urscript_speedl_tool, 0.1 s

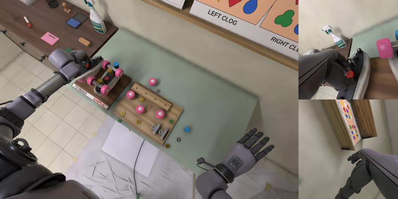R 369 570 44, 82 44 37, 18 -80 57, 96, tips 15 -12 123, 26 105 124, 5 106 125, -16 106 122, -40 102 103. L -370 731 499, 0 100 0, -1 0 -100, 19, tips 15 -29 124, 22 -64 125, 5 -62 125, -12 -43 56, -28 -40 51. Base. Head 33 69. Camera 869, 0 93 36, 100 0 0

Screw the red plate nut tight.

speedl(in_tool([0.000, 0.000, 0.000, 0.00, 0.00, 0.00]), a=5) # right
rq_move(0) # right
set_thumb([0.000, 0.000, 0.000]) # right
set_index([0.000, 0.000, 0.000]) # right
set_middle([0.000, 0.000, 0.000]) # right
set_ring([0.000, 0.000, 0.000]) # right
set_little([0.000, 0.000, 0.000]) # right
speedl(in_tool([0.000, 0.000, 0.000, 0.00, 0.00, 0.00]), a=5) # left
rq_move(197) # left
set_thumb([-0.009, 0.021, 0.002]) # left
set_index([0.001, -0.012, -0.001]) # left
set_middle([0.000, -0.012, 0.003]) # left
set_ring([0.000, 0.000, 0.000]) # left
set_little([0.000, 0.000, 0.000]) # left
set_base([0.000, 0.000, 0.00])
set_head([0.00, 0.00])
